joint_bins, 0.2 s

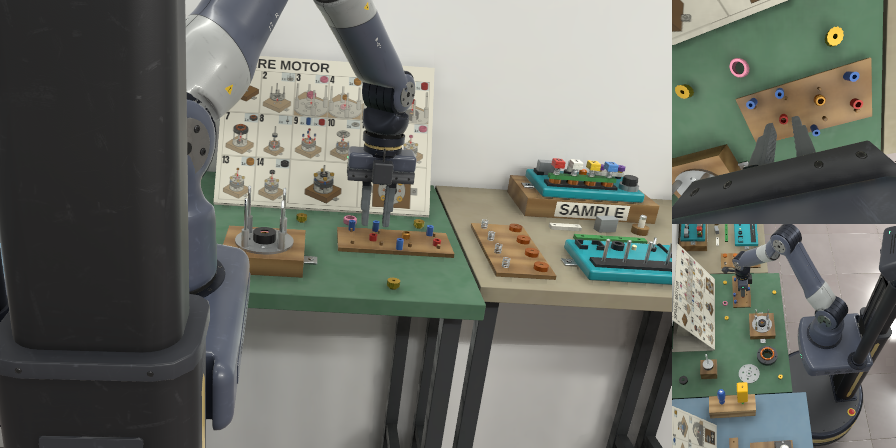R joints 42 49 87 0 44 -39, 409 -310 49, 0 0 -100, -4 -100 0, 25. Torso joints 521. Base. Camera -681 -148 491, 92 -8 -38, -6 -100 7

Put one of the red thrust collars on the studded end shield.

128 130 128 128 126 128 58 128 128 128 128
